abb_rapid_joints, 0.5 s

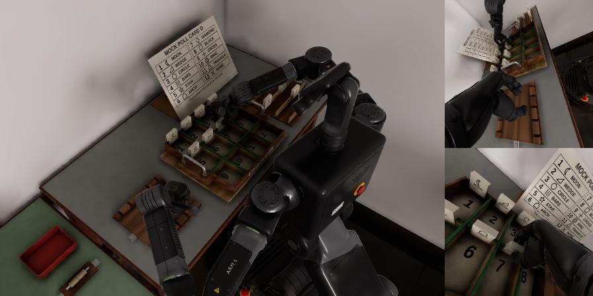R joints 92 28 -96 104 52 -71 74, 517 -40 81, -3 -2 -100, 98 18 -3, 22, tips 15 27 124, 24 64 125, 6 65 126, -10 41 60, -22 40 54. L joints 103 113 -89 134 116 -68 -38, 256 348 165, 0 0 -100, -54 84 0, 30, tips 15 -25 124, 24 -70 125, 7 -69 125, -10 -41 66, -22 -39 60. Torso joints 253. Base. Camera -261 634 1150, 48 -42 -77, -66 -75 1
T_ROB_R: MoveAbsJ [92.1,27.8,-96.5,103.6,52.2,-71.1,73.5], vmax, fine, tool0;
T_ROB_R: g_MoveTo 22.4;
T_ROB_R: Set_thumb [14.8,27.0,124.1];
T_ROB_R: Set_index [23.6,64.4,125.4];
T_ROB_R: Set_middle [6.2,64.5,125.6];
T_ROB_R: Set_ring [-10.1,41.5,59.6];
T_ROB_R: Set_little [-21.9,40.4,54.2];
T_ROB_L: MoveAbsJ [102.6,112.6,-89.1,133.8,115.8,-68.3,-38.5], vmax, fine, tool0;
T_ROB_L: g_MoveTo 29.8;
T_ROB_L: Set_thumb [14.8,-24.6,124.2];
T_ROB_L: Set_index [23.8,-69.6,125.1];
T_ROB_L: Set_middle [6.5,-69.3,125.2];
T_ROB_L: Set_ring [-10.0,-40.5,66.1];
T_ROB_L: Set_little [-21.6,-39.3,59.6];
Set_torso [252.7];
Set_base [0.0,0.0,0.0];

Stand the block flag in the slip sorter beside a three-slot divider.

T_ROB_R: MoveAbsJ [96.8,36.1,-92.3,107.7,59.4,-73.1,66.5], vmax, fine, tool0;
T_ROB_R: g_MoveTo 27.9;
T_ROB_R: Set_thumb [15.4,25.3,124.0];
T_ROB_R: Set_index [23.6,67.4,125.4];
T_ROB_R: Set_middle [6.2,67.9,125.6];
T_ROB_R: Set_ring [-10.1,40.8,63.9];
T_ROB_R: Set_little [-21.9,40.4,57.2];
T_ROB_L: MoveAbsJ [102.6,112.5,-89.0,133.9,115.7,-68.3,-38.3], vmax, fine, tool0;
T_ROB_L: g_MoveTo 30.2;
T_ROB_L: Set_thumb [14.9,-23.8,124.3];
T_ROB_L: Set_index [23.8,-69.7,125.1];
T_ROB_L: Set_middle [6.5,-69.4,125.1];
T_ROB_L: Set_ring [-10.1,-40.0,65.4];
T_ROB_L: Set_little [-21.4,-39.4,59.7];
Set_base [-0.1,-0.2,0.0];
